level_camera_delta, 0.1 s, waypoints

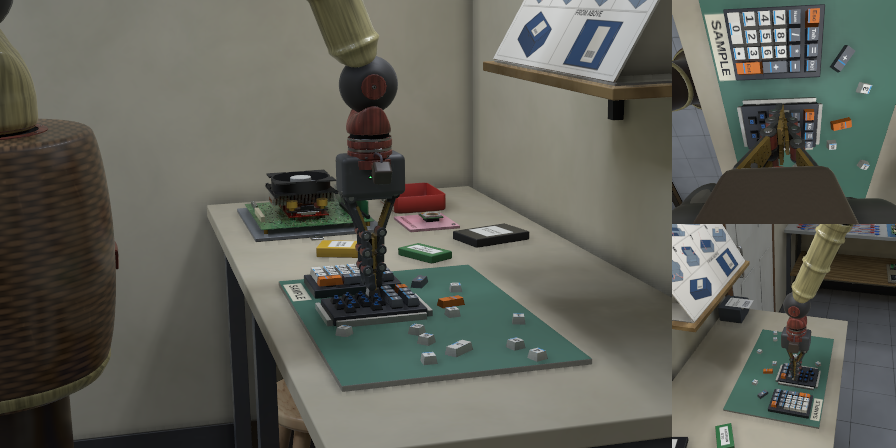R 40 428 1513, 0 100 0, 98 0 21, 0. Base. Camera 483, -1 23 97, 100 3 0

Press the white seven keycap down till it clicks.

R498513500500500500501 B501500500
